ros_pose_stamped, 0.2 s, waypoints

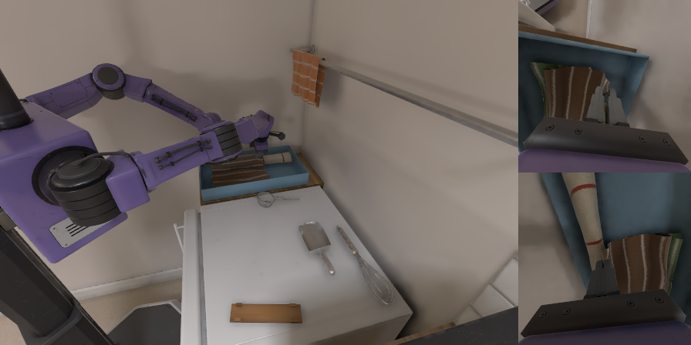R 728 -119 100, 28 33 -90, -59 -68 -44, 2. L 581 11 102, 22 26 -94, 61 71 34, 10. Base. Camera -17 -691 644, 65 50 -57, 59 -80 -2
right_pose: {position: {x: 0.7282, y: -0.1186, z: 0.1004}, orientation: {x: -0.912, y: 0.342, z: -0.077, w: 0.212}}
right_gripper: {position: 0.0019}
left_pose: {position: {x: 0.5815, y: 0.0106, z: 0.1015}, orientation: {x: 0.343, y: 0.923, z: 0.163, w: 0.060}}
left_gripper: {position: 0.0099}
base: {forward: 0.0000, left: 0.0000, turn_left: 0.000}

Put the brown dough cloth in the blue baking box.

right_pose: {position: {x: 0.7135, y: -0.1361, z: 0.0791}, orientation: {x: -0.911, y: 0.340, z: -0.083, w: 0.219}}
right_gripper: {position: 0.0000}
left_pose: {position: {x: 0.5668, y: -0.0070, z: 0.0802}, orientation: {x: 0.343, y: 0.921, z: 0.174, w: 0.065}}
left_gripper: {position: 0.0060}
